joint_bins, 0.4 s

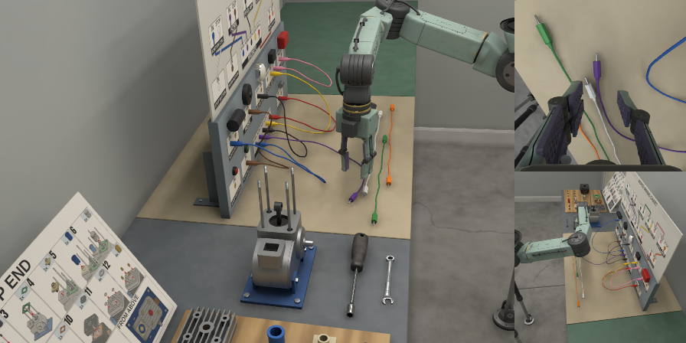R joints 19 107 -88 106 106 -87 19, 616 285 82, 0 1 -100, 93 -36 0, 44. Torso joints 611. Base. Camera 513 1501 812, 24 -82 -52, -97 -23 -8

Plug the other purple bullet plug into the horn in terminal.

121 129 123 123 128 128 124 94 128 128 128 128
